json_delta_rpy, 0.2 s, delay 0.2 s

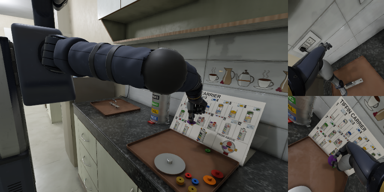R 577 -374 162, 1 -1 -100, 97 25 0, 2, tips 16 34 124, 16 57 126, 7 45 63, -10 43 56, -22 42 50. L 590 356 318, 17 0 -98, -98 3 -17, 96, tips 15 37 106, 21 -130 107, 4 -131 108, -13 -131 105, -30 -124 84. Base. Camera -26 -742 426, 61 76 -23, 78 -62 4

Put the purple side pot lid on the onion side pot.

{"right": {"position": {"x": 7.5, "y": 42.8, "z": 17.3}, "rotation": {"roll": -0.2, "pitch": 0.0, "yaw": 1.6}, "grip": 0.00}}
